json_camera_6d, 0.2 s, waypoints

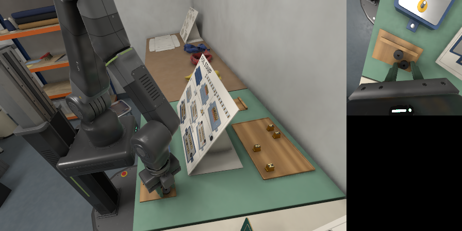R -23 235 546, 14 77 62, 80 -46 39, 35. Base. Camera 541, -14 -77 -62
{"arm": {"position": [-0.023, 0.235, 0.546], "rotation": [-0.583, -0.442, 0.681, 0.800, -0.458, 0.387], "gripper": 0.035}, "base": [0.000, 0.000, 0.000]}

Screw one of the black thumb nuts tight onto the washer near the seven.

{"arm": {"position": [-0.023, 0.237, 0.547], "rotation": [-0.583, -0.442, 0.682, 0.800, -0.458, 0.387], "gripper": 0.035}, "base": [0.000, 0.000, 0.000]}
